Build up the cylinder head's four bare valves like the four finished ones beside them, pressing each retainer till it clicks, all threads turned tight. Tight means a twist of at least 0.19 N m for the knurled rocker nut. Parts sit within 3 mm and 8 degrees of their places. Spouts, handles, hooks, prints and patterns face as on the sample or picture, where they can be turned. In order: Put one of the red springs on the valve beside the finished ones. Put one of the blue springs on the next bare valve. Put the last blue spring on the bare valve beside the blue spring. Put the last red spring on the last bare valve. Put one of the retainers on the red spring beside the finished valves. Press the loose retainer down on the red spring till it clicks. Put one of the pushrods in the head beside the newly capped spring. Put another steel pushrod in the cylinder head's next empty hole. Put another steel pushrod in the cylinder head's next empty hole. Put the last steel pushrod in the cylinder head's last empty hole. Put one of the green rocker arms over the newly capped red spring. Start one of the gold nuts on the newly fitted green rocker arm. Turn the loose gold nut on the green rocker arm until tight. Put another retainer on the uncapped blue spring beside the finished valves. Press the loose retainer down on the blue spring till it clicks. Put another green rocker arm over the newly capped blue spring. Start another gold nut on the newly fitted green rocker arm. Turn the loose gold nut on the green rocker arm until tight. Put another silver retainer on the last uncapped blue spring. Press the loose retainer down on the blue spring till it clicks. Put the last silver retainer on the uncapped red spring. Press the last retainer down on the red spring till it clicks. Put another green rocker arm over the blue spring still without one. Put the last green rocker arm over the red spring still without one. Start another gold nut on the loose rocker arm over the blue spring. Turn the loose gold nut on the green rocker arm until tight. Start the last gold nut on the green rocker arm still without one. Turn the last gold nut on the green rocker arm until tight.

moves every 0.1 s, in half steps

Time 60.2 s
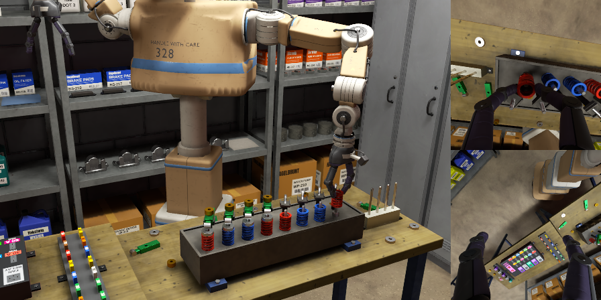C521 R366558606499600500597501476126t500426646i500574647e361484663 L585653557500600500420500440027t500522645i500479646e599551598

L499544504
L499532504
L498522503
hold
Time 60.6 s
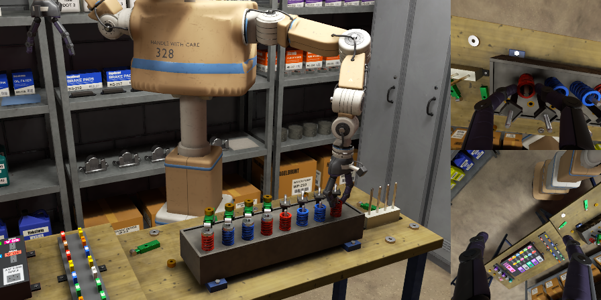C521 R366558606499600500597501476126t500426646i500574647e361484663 L585662557500600500420500440027t500522645i500479646e597555596

L499500502
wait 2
Lt500488496i500518494
Lt500496499i500506498
L498498503t500501500i500499500
Lt500503500i500497500
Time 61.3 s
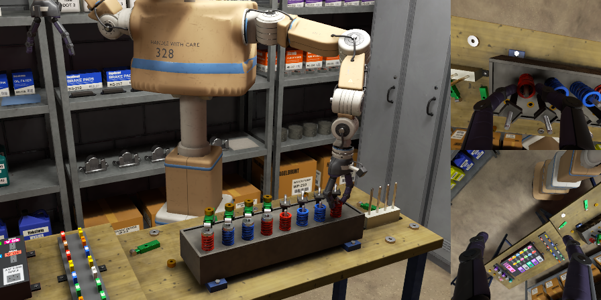C521 R366558606499600500597501476126t500426646i500574647e361484663 L585662557500600500420500440030t500524646i500477646e597555596

Lt500504500i500496500
hold
Li500497500
Lt500501500i500497500
Lt500501500
Lt500501500
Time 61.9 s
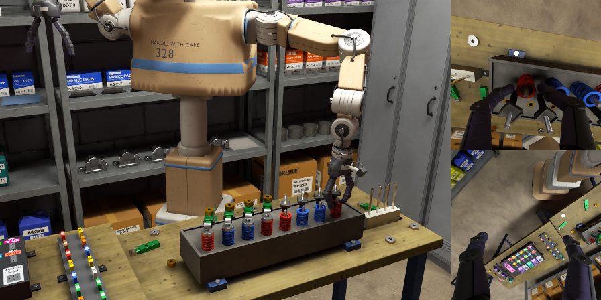C521 R366558606499600500597501476126t500426646i500574647e361484663 L585662557500600500420500440040t500528646i500472646e596555596

hold
L499492502
L499486502t500501500
L501466503
L497446505
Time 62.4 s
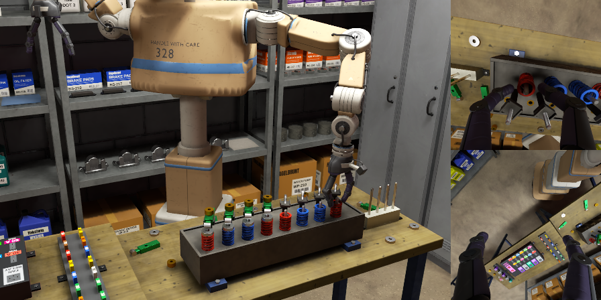C521 R366558606499600500597501476126t500426646i500574647e361484663 L585661557500600500420500440041t500529646i500472646e597554597

L489430512
L477422523
L461440539
L444466553
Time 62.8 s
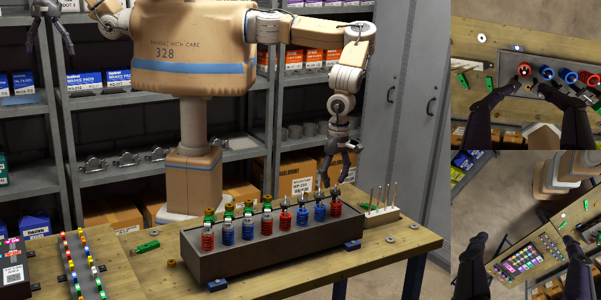C521 R366558606499600500597501476126t500426646i500574647e361484663 L580646561500600499420499440041t500529646i500472646e602549603

L431494562
L422516570
L422534570
L424544571
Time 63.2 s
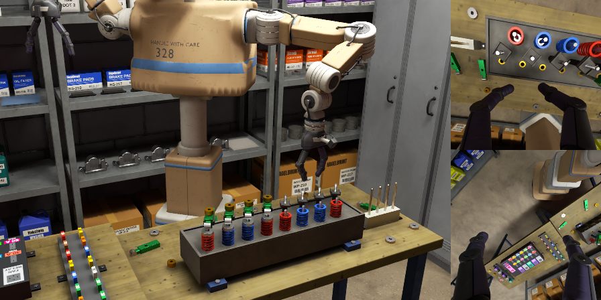C521 R366558606499600500597501476126t500426646i500574647e361484663 L565648575500600499420500440041t500529646i500472646e601551603

L427548567e472526459
L431552564
L432556563
L432558563
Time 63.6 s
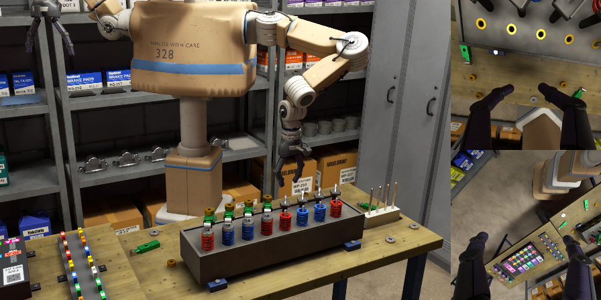C521 R366558606499600500597501476126t500426646i500574647e361485663 L550660588500600500420500440041t500529646i500472646e594558593

L434560561
L437562559
L440564556
L443566555
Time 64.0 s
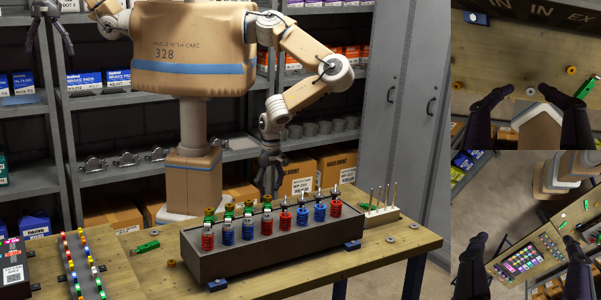C521 R366558606499600500597501476126t500426646i500574647e361485663 L538672599500600500420500440041t500529646i500472646e581573587

L450560548
L457556541
L471544528
L482534519
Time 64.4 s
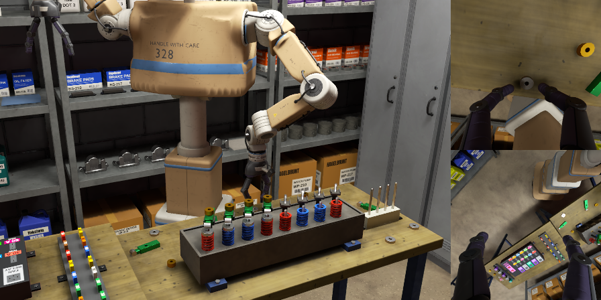C521 R366558606499600500597501476126t500426646i500574647e361485663 L527687609500600500420500440041t500529646i500472646e570586587

L492518509
L498504503
hold
hold
hold
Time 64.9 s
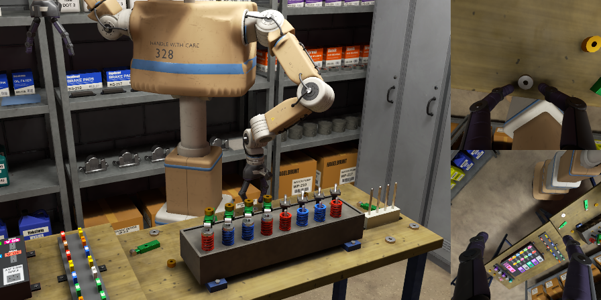C521 R366558606499600500597501476126t500426646i500574647e361485663 L526689610500600500420500440041t500529646i500472646e569588588

hold
L502498501
hold
L502500501
hold
L502498501
L502500501
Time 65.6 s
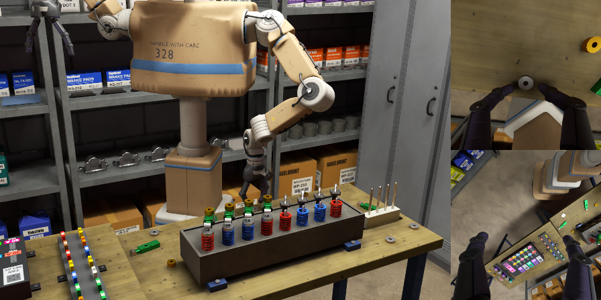C521 R366558606499600500597501476126t500426646i500574647e361485663 L526690610500600500420500440041t500529646i500472646e569588588

L502510501
L501520503
L501522503
L501518503
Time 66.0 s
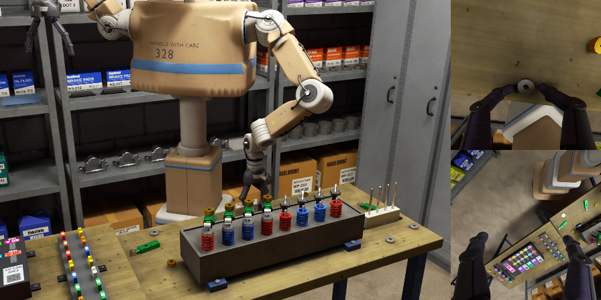C521 R366558606499600500597501476126t500426646i500574647e361485663 L526694610500600500420500440041t500529646i500472646e568590589

L502510504
L502502501
hold
hold
Lt500496500i500504500
